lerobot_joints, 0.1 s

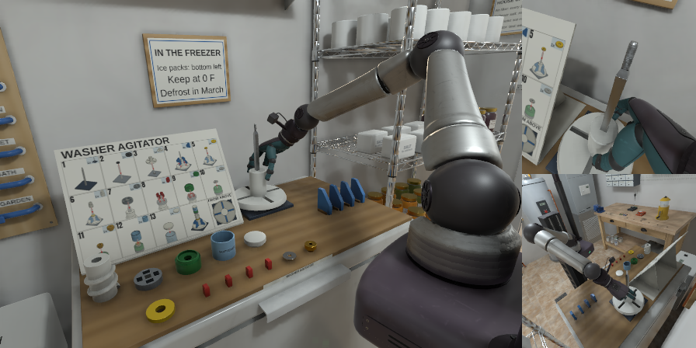R joints 58 54 56 87 -22 24 2, 651 -111 124, 5 41 -91, 100 -10 1, 73, tips 16 3 124, 24 92 126, 6 90 125, -10 42 58, -21 40 53. Torso joints 682. Base. Camera -32 487 432, 71 -63 -33, -67 -74 -4
{"j1.pos": 57.8, "j2.pos": 53.7, "j3.pos": 55.6, "j4.pos": 86.9, "j5.pos": -21.7, "j6.pos": 24.4, "j7.pos": 1.9, "grip.pos": 76, "thumb_x.pos": 15.5, "thumb_y.pos": 2.6, "thumb_z.pos": 124.2, "index_x.pos": 24.4, "index_y.pos": 91.7, "index_z.pos": 125.6, "middle_x.pos": 6.2, "middle_y.pos": 89.7, "middle_z.pos": 125.5, "ring_x.pos": -10.2, "ring_y.pos": 42.2, "ring_z.pos": 58.4, "little_x.pos": -21.4, "little_y.pos": 39.9, "little_z.pos": 52.8, "t1.pos": 682.0, "forward.pos": 0.0, "left.pos": 0.0, "turn_left.pos": 0.0}

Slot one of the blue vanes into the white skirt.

{"j1.pos": 61.8, "j2.pos": 55.3, "j3.pos": 58.5, "j4.pos": 83.7, "j5.pos": -21.6, "j6.pos": 29.2, "j7.pos": -1.6, "grip.pos": 77, "thumb_x.pos": 15.0, "thumb_y.pos": 2.0, "thumb_z.pos": 124.5, "index_x.pos": 23.4, "index_y.pos": 91.3, "index_z.pos": 125.6, "middle_x.pos": 6.2, "middle_y.pos": 90.7, "middle_z.pos": 125.5, "ring_x.pos": -10.2, "ring_y.pos": 41.2, "ring_z.pos": 62.4, "little_x.pos": -20.8, "little_y.pos": 39.3, "little_z.pos": 56.4, "t1.pos": 682.1, "forward.pos": 0.0, "left.pos": 0.0, "turn_left.pos": 0.0}
